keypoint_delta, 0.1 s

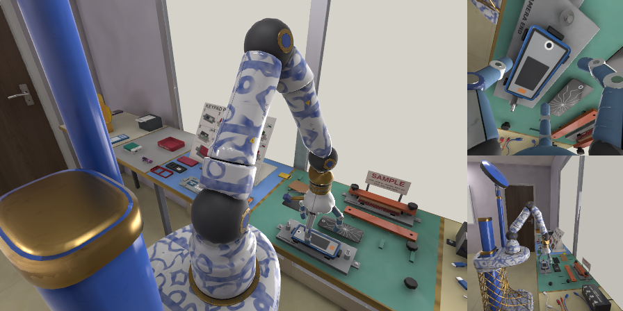R 243 572 559, 6 100 -1, 61 -3 79, 104, tips 0 -61 146, 52 30 146, -52 30 147. Base. Camera 623, -1 48 88, 100 3 0

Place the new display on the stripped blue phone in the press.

R500496500501501500500501501t500500500i500500500m500500499
